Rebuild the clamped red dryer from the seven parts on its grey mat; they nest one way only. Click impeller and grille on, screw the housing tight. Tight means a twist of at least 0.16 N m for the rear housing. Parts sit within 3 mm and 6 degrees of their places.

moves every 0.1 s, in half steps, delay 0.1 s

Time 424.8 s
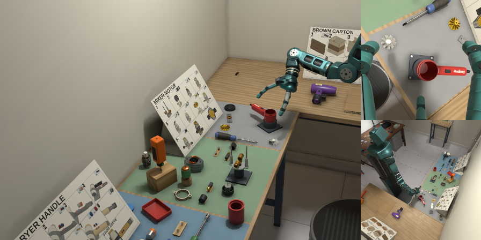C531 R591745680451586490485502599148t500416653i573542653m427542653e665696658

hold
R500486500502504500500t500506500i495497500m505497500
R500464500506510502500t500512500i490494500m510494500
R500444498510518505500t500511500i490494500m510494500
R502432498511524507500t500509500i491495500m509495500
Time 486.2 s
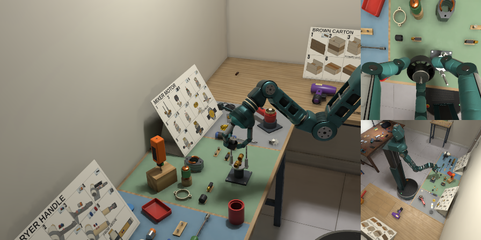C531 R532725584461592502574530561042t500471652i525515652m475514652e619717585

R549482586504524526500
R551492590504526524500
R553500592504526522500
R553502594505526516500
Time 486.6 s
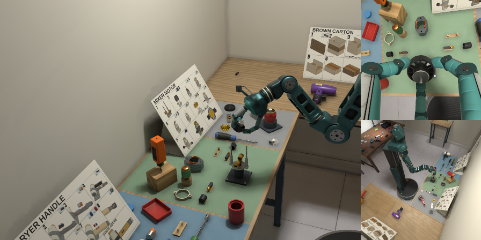C531 R544720606443581513576546546042t500471652i525515652m475514652e638725587

R553502594505528510500
R551502594504528504500
R549500594500528500500
R549500594498528494500
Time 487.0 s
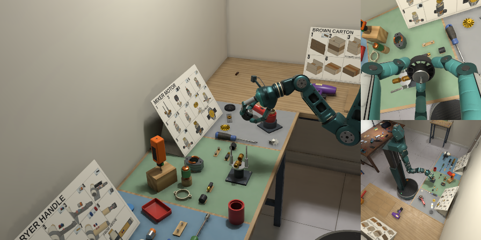C531 R554720624441576525579551534042t500471652i525515652m475514652e645726587

R551500594495528490500
R549500596491528485500
R549498596487528481500
R547498592484526477500
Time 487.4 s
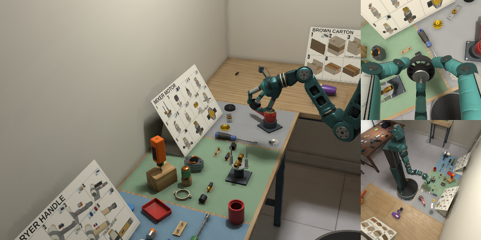C531 R565720645452581533588546514042t500471652i525515652m475514652e643725593

R547498590482524476500
R545498590480524478500
R545500590480522478500
R543510588478520478500
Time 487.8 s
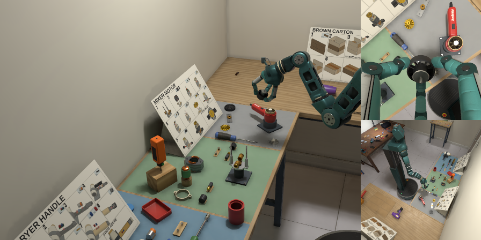C531 R575720665472592528595531492042t500470652i525515652m475514652e636718609

R544524584477520480500
R536550573477520482500
R529574559477518484500
R519586538479516486500
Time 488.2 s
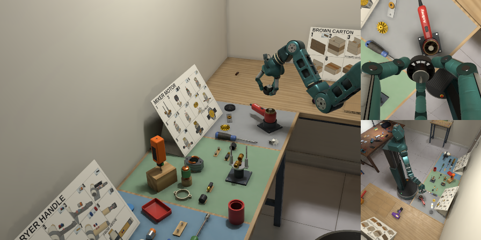C531 R585726683490599514595514473042t500470652i525515652m475514652e634710623

R510586521485512489500
R501570510491508493500t500513495m516491494
R500552502494506496500
R500528500
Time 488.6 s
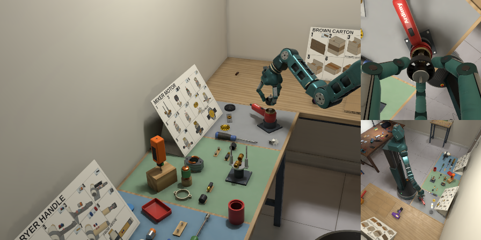C531 R588744689499600501593501463042t500470652i525515652m475514652e634708626

hold
hold
hold
R498502496
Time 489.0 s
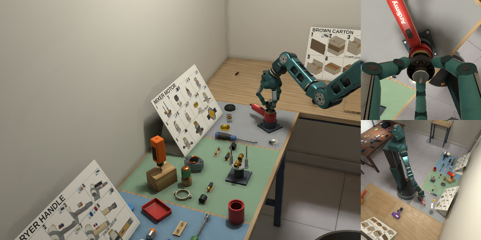C531 R588748689500600500592500462042t500470652i525515652m475514652e634708626

R500508496
R500516496
R500520498
R500522500
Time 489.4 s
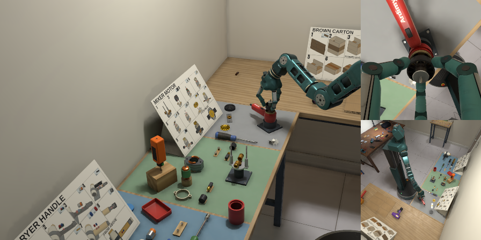C531 R588750688500600500592500462042t500470652i525515652m475514652e634709625

R500520500
R500512500
R500504500
hold
